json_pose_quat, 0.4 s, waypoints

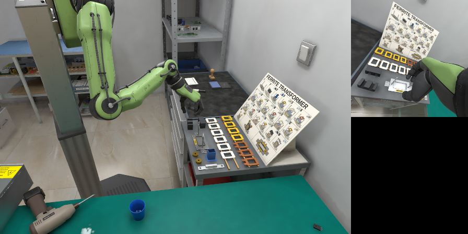R 369 -305 1013, 0 6 -100, 75 -66 -5, 35, tips 15 22 124, 24 71 125, 6 72 125, -10 40 66. Base. Camera -103 -992 1519, 42 73 -54, 86 -50 -1
{"arm": {"position": [0.369, -0.305, 1.013], "rotation": [0.030, -0.911, -0.410, -0.011], "gripper": 0.035, "thumb": [0.015, 0.022, 0.124], "index": [0.024, 0.071, 0.125], "middle": [0.006, 0.072, 0.125], "ring": [-0.010, 0.040, 0.066]}, "base": [0.000, 0.000, 0.000]}

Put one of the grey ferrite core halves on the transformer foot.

{"arm": {"rotation": [0.030, -0.912, -0.410, -0.011], "index": [0.024, 0.071, 0.126], "middle": [0.006, 0.071, 0.125], "ring": [-0.010, 0.040, 0.065]}, "base": [0.000, 0.000, 0.177]}
